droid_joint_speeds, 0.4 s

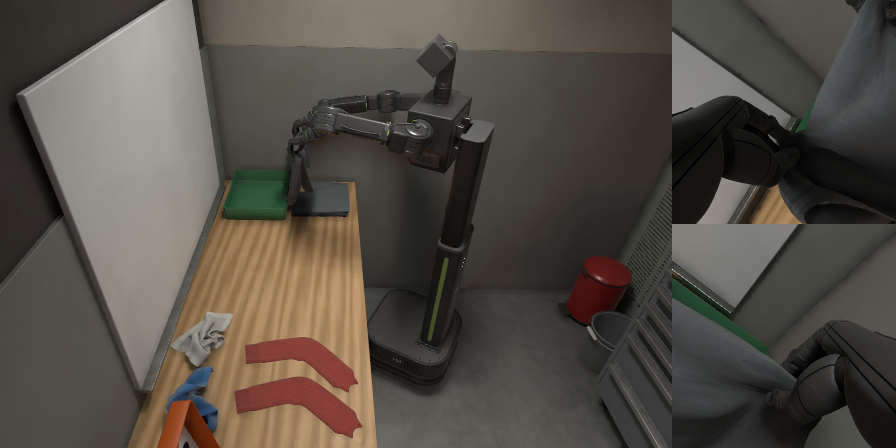R joints 76 16 -82 50 65 -36 18, 740 -61 300, 18 10 -98, 90 39 21, 4, tips 13 27 104, 19 43 106, 3 43 107, -11 37 102, -23 40 92. L joints 100 19 -125 85 46 -54 95, 655 94 301, 18 10 -98, -98 -5 -19, 0, tips 19 -44 100, 20 -54 107, 5 -41 103, -11 -40 103, -23 -43 92. Torso joints 905. Base. Camera -371 1618 1254, 38 -71 -59, -88 -48 2

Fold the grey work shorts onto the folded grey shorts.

[0.00, 0.01, 0.00, 0.02, -0.01, -0.01, 0.02, 1.00, 0.000, 0.000, 0.000, 0.000, 0.000, 0.000, 0.000, 0.000, 0.000, 0.000, 0.000, 0.000, 0.000, 0.000, 0.000, 0.00, 0.01, 0.00, 0.01, -0.01, 0.00, 0.01, 1.00, 0.000, 0.000, 0.000, 0.000, 0.000, 0.000, 0.000, 0.000, 0.000, 0.000, 0.000, 0.000, 0.000, 0.000, 0.000, 0.000, 0.000, 0.000, 0.000]
